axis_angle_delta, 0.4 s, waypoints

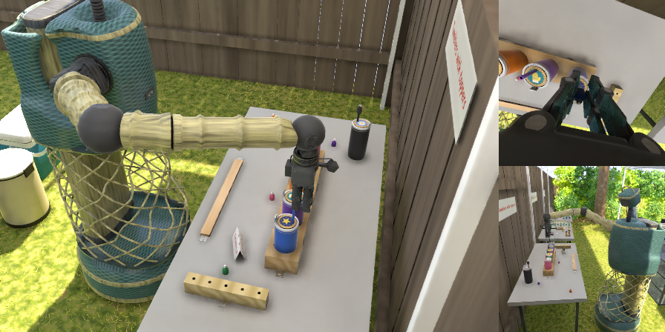R 872 -365 245, 1 0 -100, 7 -100 0, 18. Base. Camera 1066 -1313 1147, -27 73 -63, 94 34 -1

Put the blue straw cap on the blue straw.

position: -0.3 0.1 -0.2; rotation: -0.45 0.26 -0.86 0.8; gripper: 1.0
base: 0.0 0.0 0.0
